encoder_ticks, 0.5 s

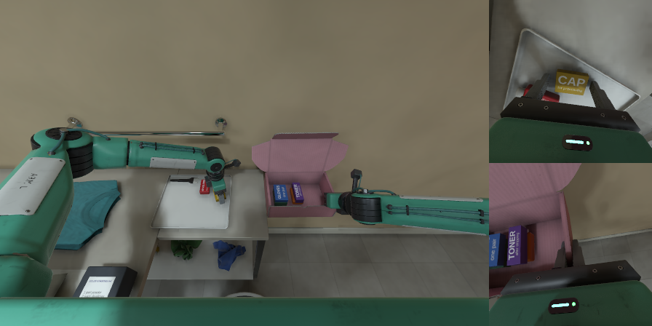R joints 85 69 -123 127 15 -54 93, 516 -332 84, 66 0 -75, 0 -100 0, 9. L joints 82 27 -113 92 81 -64 -2, 573 108 21, 0 0 -100, -95 -33 0, 82. Torso joints 692. Base. Head 0 47. Camera 135 -2 683, 68 0 -73, 0 -100 0
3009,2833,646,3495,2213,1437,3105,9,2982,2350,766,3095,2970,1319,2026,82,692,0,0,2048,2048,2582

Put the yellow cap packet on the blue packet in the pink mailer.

3008,2836,647,3496,2210,1444,3109,0,2983,2352,768,3098,2968,1320,2027,48,693,0,0,2048,2048,2582
